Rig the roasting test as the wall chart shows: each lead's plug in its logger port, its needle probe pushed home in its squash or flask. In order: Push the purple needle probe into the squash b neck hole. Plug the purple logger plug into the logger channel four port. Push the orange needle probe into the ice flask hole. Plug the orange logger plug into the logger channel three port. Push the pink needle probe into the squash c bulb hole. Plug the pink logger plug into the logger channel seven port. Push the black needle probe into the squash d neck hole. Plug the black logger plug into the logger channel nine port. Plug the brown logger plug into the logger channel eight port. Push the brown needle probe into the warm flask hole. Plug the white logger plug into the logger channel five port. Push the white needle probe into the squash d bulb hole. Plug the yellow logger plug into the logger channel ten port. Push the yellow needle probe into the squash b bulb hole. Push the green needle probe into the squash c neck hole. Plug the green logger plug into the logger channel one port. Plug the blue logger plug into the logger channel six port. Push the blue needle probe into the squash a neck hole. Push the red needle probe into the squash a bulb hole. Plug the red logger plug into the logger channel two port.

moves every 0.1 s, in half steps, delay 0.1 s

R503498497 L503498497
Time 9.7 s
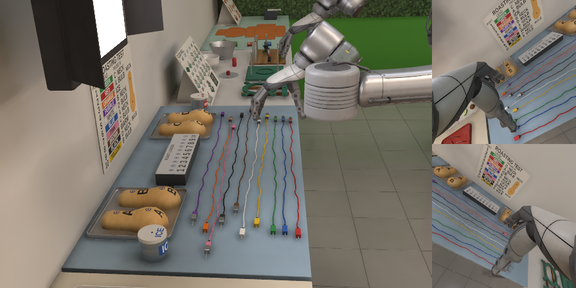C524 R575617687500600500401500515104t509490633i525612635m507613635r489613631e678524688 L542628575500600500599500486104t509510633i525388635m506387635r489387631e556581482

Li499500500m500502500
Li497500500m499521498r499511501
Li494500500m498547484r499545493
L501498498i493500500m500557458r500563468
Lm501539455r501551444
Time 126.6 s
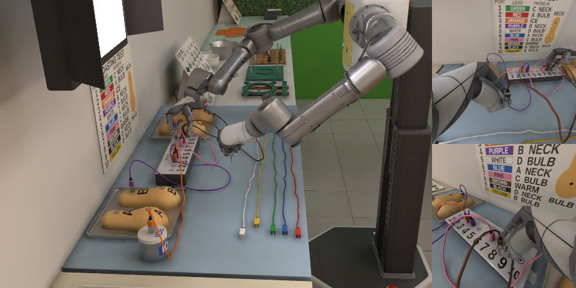C524 R465682680513583446403499476016t515528634i516571635m507548578r489543571e545619775 L509664602498582557600500504002t516462634i517437636m507452567r489454560e607580549

R502426535500502500500t500502500m500499501 L500490592500498500500
R523430547500504500500t501503500m500499501e502462565 L499488606500498500500t502489497i502512496
R549446557503506499500m500499501 L499488611499496502500t502487496i502514495
R574462566503506499500m500500501 L500488613t502484495i503516494
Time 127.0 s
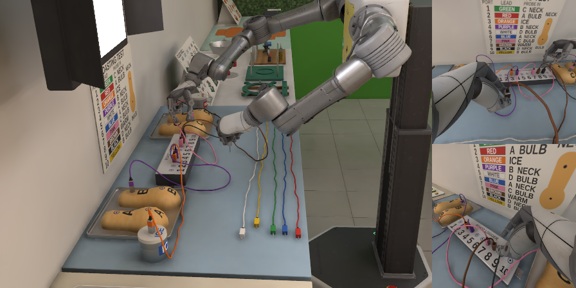C524 R469668689511584446402499480012t515530634i516571635m507547579r489543571e547613789 L508663623496582557600500507002t517462634i517437636m507452567r489454560e599581551

R590476568503508499500 L500490613500498500500t502482494i503518493e436522517
R596482568504510500500 L499490613500498500500t503480493i504520492e428526520
R596484568505510498500 L497488612500496500500t503478492i504522491
R594484567505508498500 L497488612t503482493i503519492
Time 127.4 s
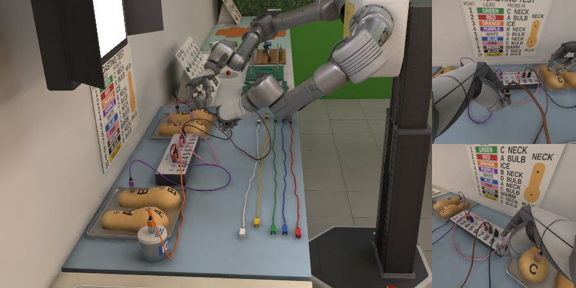C524 R488663703506585448401499488012t515530634i516571635m507547580r489543571e557616809 L507660646495582557600500509001t517461634i519437636m507452567r489454560e586586555

R596488570505508498500 L499492613500498500500t503480492i502522491
R592488573503508499500 L499490613500496500500t503479492
R588492578503508497500e559492576 L499490613t503478492i504522491e413552555
R579500585505508498500e564486575 L499488613499498502500t503479492e412546565
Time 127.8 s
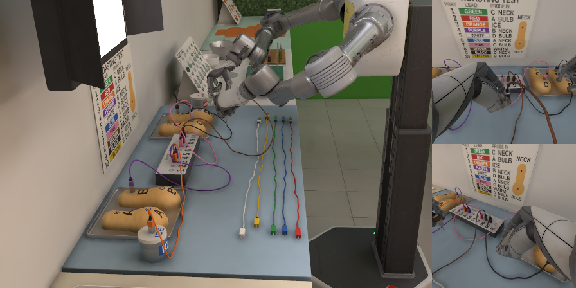C524 R507661718502587450400500495012t515530634i516571635m507547580r489543571e570617826 L507659670494582557599500511001t517461634i517437635m507452567r489454560e569598564

R570508592505510498500e573486572 L497488612499496502500t503482494i504519493e411548573
R562518598505510498500e580486571 L497490612t503480492i504521491e415546584
R554526601504508500500e584482566 L499490613500496500500t503479492i504522491e419544591
R547530603504508500500 L499488613t503482493i502519492e422538599
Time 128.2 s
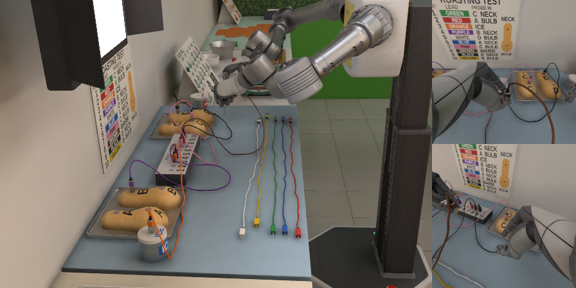C524 R519664739499588453400500502012t515530634i516571635m507547580r489543571e587614841 L506657693493582557599500513001t517461634i520437636m507452567r489454560e552607581

R543530603505508498500 L497488612t503484495i501517493e429532604
R543530603503508497500 L497490610499496502500t502491498i498511496e434526608
R541530603504508500500 L497490610t503490497e441522612
R541530601504508500500 L497490610500496500500t503486495i501513495e451522614
